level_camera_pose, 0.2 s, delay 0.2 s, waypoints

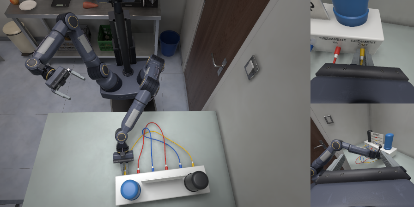R -364 741 474, 89 18 -41, -43 8 -90, 110. L -130 1078 122, 10 58 -81, -99 0 -12, 13. Base. Camera 1130, 3 88 47, 100 -4 0
R409685368589518459457508410110 L467769281510558419401500488013 B500500500

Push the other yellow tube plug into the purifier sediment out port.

R409685369589518459457508410110 L467769281510558419401500488000
